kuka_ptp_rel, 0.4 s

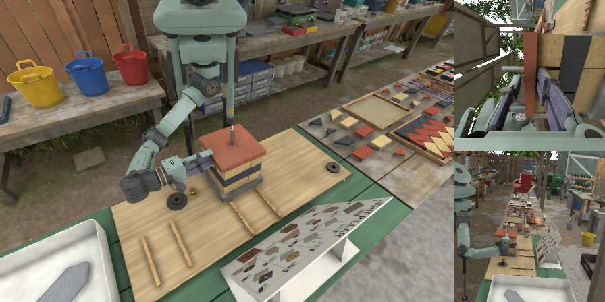R joints 55 61 -56 78 -32 108 23, 675 -18 189, -42 91 -1, 0 -1 -100, 32. Torso joints 617. Base. Camera 1176 -17 715, -70 9 -70, 12 99 1

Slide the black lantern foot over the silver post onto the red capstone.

PTP_REL {A1 -4.35, A2 7.83, A3 2.60, A4 -7.86, A5 2.55, A6 3.58, A7 0.85}
GRIP(71.7)
